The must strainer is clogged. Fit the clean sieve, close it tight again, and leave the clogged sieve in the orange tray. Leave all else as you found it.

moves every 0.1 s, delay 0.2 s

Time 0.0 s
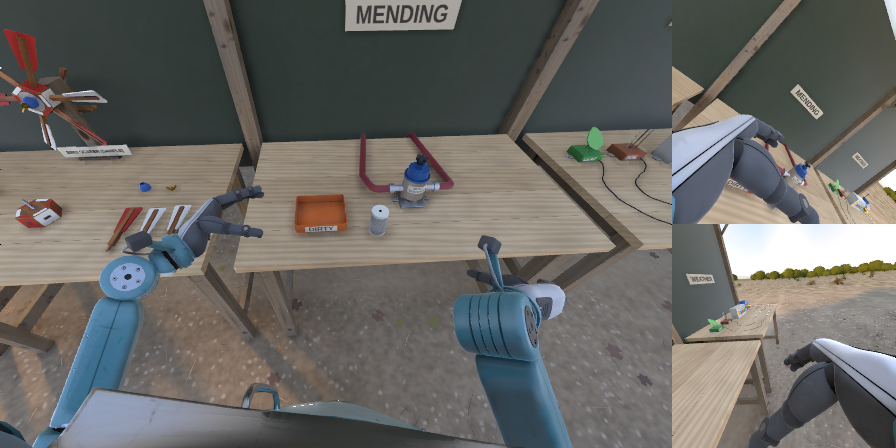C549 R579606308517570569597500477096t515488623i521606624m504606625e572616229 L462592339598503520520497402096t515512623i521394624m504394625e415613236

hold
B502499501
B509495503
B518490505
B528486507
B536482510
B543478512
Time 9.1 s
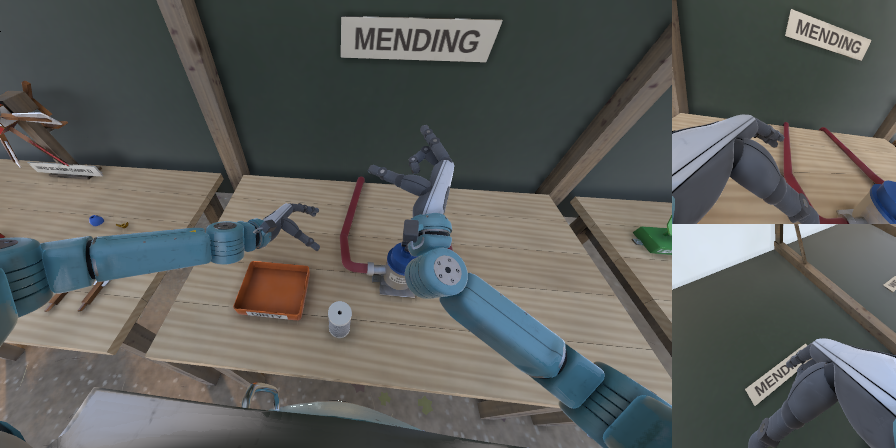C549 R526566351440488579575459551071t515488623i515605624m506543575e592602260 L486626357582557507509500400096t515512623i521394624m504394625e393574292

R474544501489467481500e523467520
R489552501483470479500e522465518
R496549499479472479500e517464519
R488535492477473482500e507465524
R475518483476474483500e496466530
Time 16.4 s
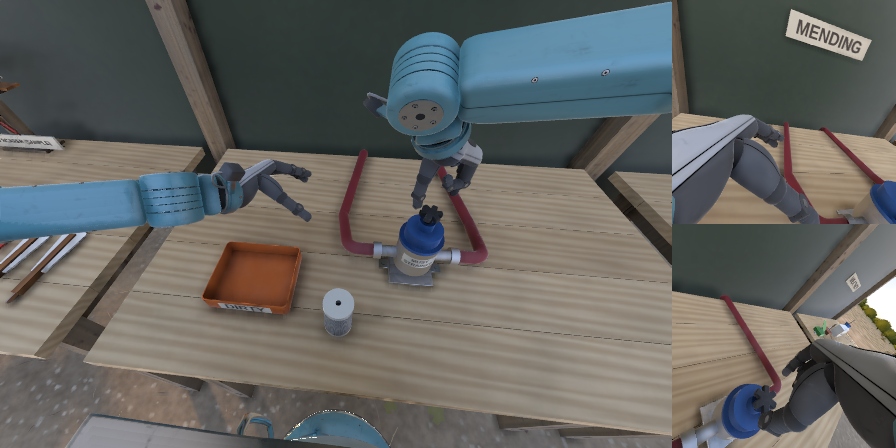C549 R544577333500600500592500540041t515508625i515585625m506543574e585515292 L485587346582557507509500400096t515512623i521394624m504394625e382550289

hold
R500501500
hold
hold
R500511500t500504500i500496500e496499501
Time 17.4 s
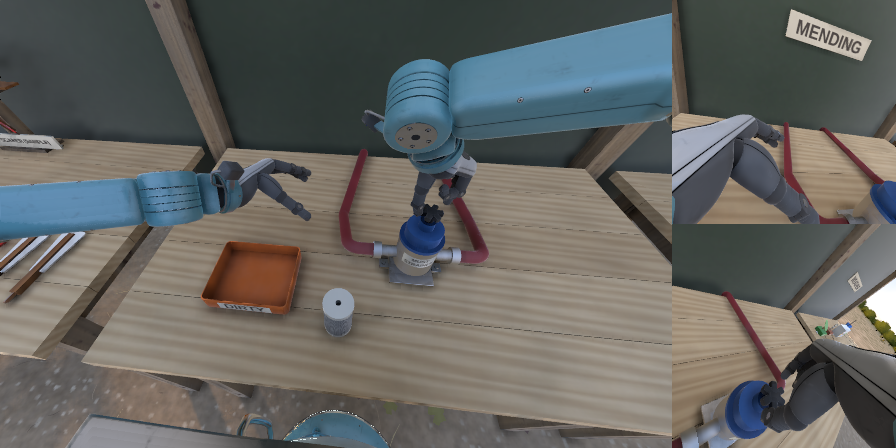C549 R545583333501600500592499540032t515514624i515578625m506544574e584515293 L485586345582557507509500400096t515512623i521394624m504394625e382550289

hold
hold
hold
R500500500500499500500t500503500i500497500
R500500500500498500500t500509500i500491500
R500500500500497500500t500505500i500494500
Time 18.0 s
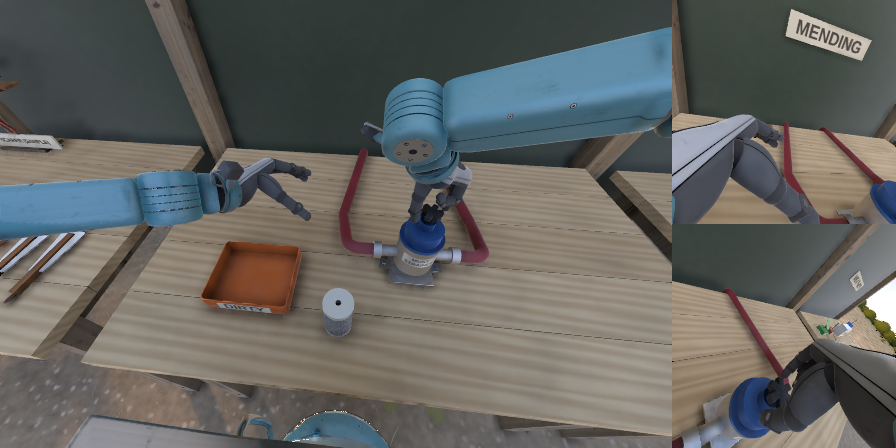C549 R544586333501600500591499540035t515512624i515581625m506543575e584517293 L485586345582557507509500400096t515512623i521394624m504394625e382549288

R500500500500495500500t500509499i501492499m500500499
R500500500500491500500t500501500i500498500m500500499
R500500500500485500500t500503500i500496500m500501500
R500500500500471500500t501508499i501490499m500500499
R500500500499457500500t501520495i503479494m500500497e534497483
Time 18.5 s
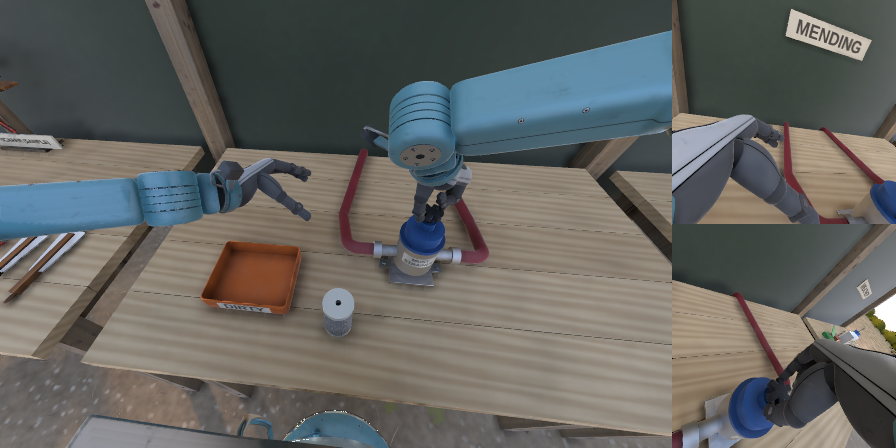C549 R544586333501600500586499550023t515520624i515573625m506543574e585516292 L485586345582557507509500400096t515512623i521394624m504394625e382549289

R501500499499449500500t501522494i503477493
R501500499500447501500t501524493i503476492m500500497e543503473
R501500499500447501500t500526492i503474491m500500497
R501500499500447500500t499528491i503472490m500500497
R501500500500450500500t499530490i503470489m500500497e532510474
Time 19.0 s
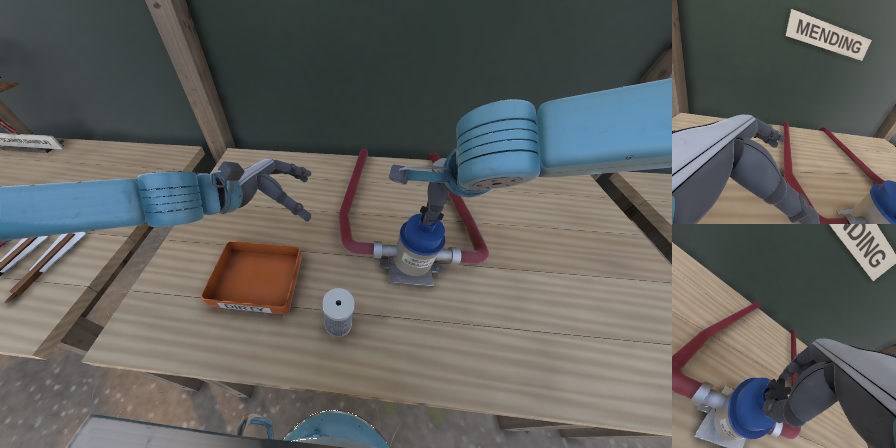C549 R544586333500600500523500597018t518524624i516570625m506544570e602516283 L485586345582557507509500400096t515512623i521394624m504394625e382550289

R502500500500454500500t499529490m500500497e520503480
R503500500500458501500t498526492i505472491m500500497
R504499501500460501500t498523493i505475492m500500497
R503499502500462501500t497519495i504479494
R503500503500461500500t496515496i502481495m500501498e504532506
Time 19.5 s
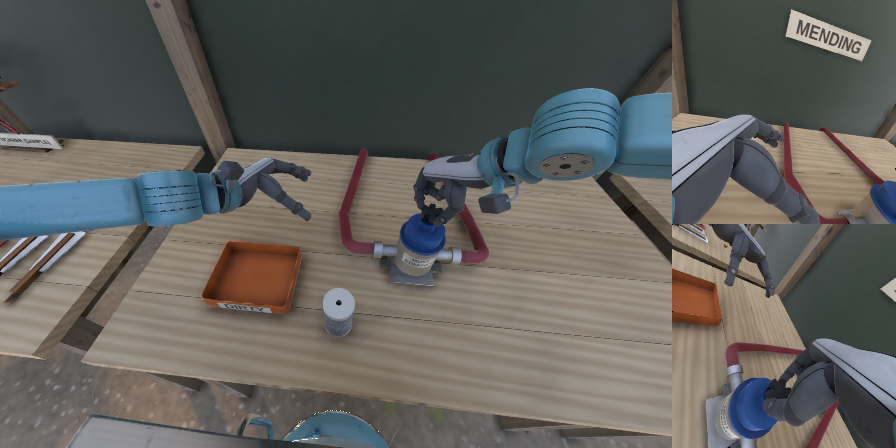C549 R544586332500600500443500582017t519525624i514570625m506544565e615520272 L485586345582557507509500400096t515512623i521394624m504394625e382549289

R503500503500459500500t496514496i501482495e501541511
R503500503500457500500i502483496
R503500503500453500500t495515496i502482495
R503500504500449500500t495517496i503479494
R502500504499447500500t495518495i503477493e465508531
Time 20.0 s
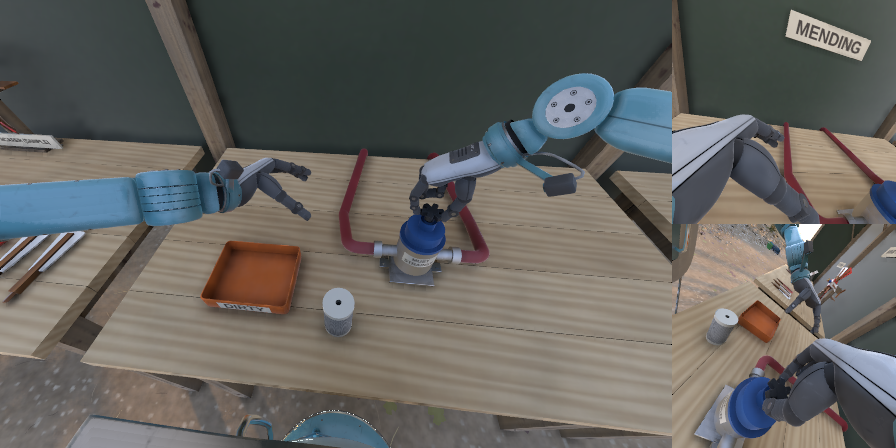C549 R544586332500600501402500522018t519524624i516571625m506545563e616534275 L485586345582557507509500400096t515512623i521394624m504394625e382549289

R502500504499447500500
R501500504500447500500t495518495
R501500504500447500500t495519495i501476493e451498529
R500500504500447499500i502475492e450493524
R499499504500447499500e452491518
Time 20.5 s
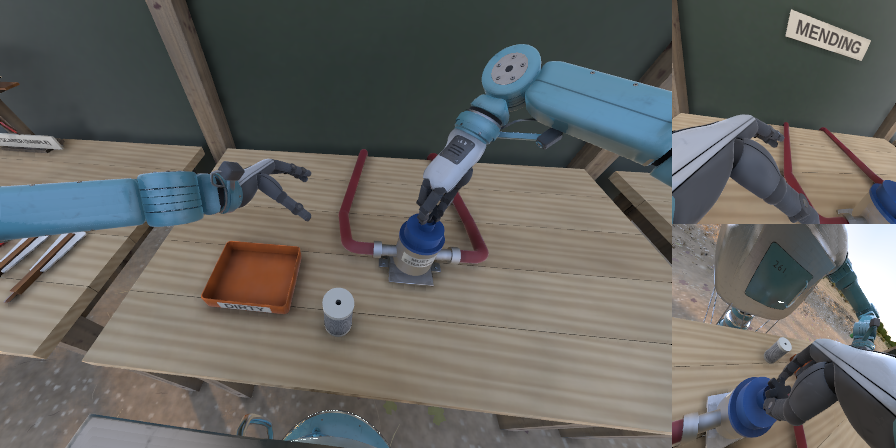C549 R545586332499600500425499434018t519525624i517571626m506545563e599539291 L485586346582557507509500400096t515512623i521394624m504394625e382550289

R498500504500447500500t496516495i503476493e455485513
R498500504500455500500t496515496i502477494e464482508
R498499503501474499500t496514496i501478494
Rt497513496i502478494
Rt497512497i502479495
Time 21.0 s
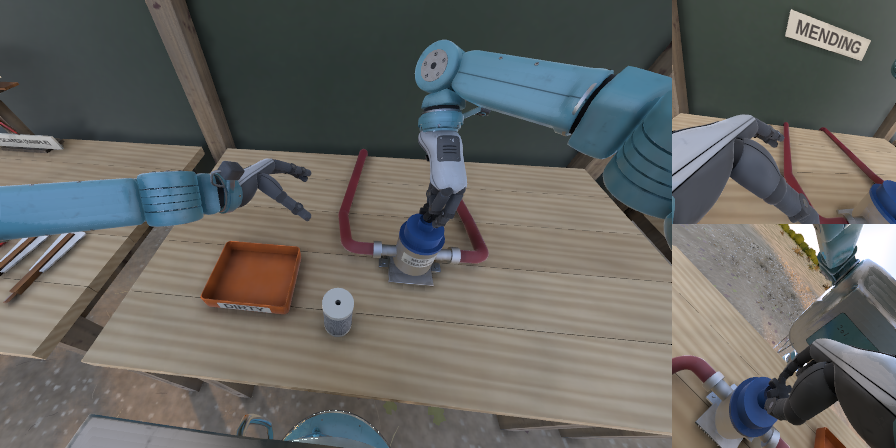C549 R545586333500600499502499400017t517526624i516573626m506545563e577533299 L485586345582557507509500400096t515512623i521394624m504394625e382550289

Rt497511497
Ri502480495
Rt497510497
R500500501500500500500i502481495
hold
R499500501
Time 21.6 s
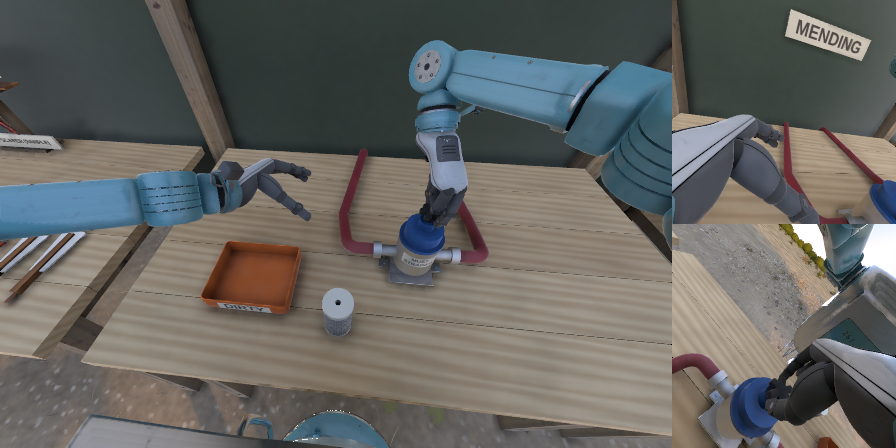C549 R545586333501600499505499400018t516526624i516573626m506545563e576532299 L485586345582557507509500400096t515512623i521394624m504394625e382550289

hold
R500500500500500500500t500511497
hold
hold
hold
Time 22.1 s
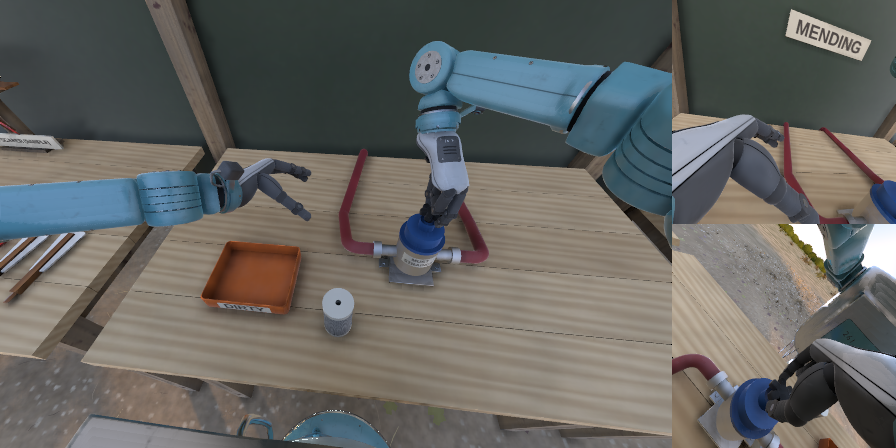C549 R546586332501600499506499400018t514524624i516571625m506545563e577532299 L485586345582557507509500400096t515512623i521394624m504394625e382550289

hold
R500500500
Rt501513497
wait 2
R498499502500501500500t501509499i501489498
R496499503501503501500t500502500i500497500
R496499502501503501500t500499500i500501500
